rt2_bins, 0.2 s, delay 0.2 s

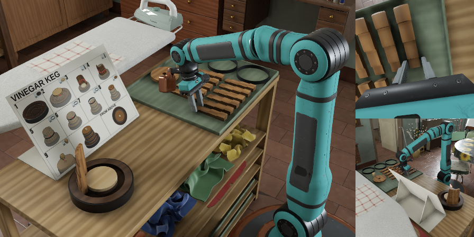R 572 -105 22, -28 -2 -96, -6 100 0, 35. Camera -172 965 938, 49 -63 -60, -79 -62 0

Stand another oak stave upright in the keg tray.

0 128 128 128 128 128 128 222
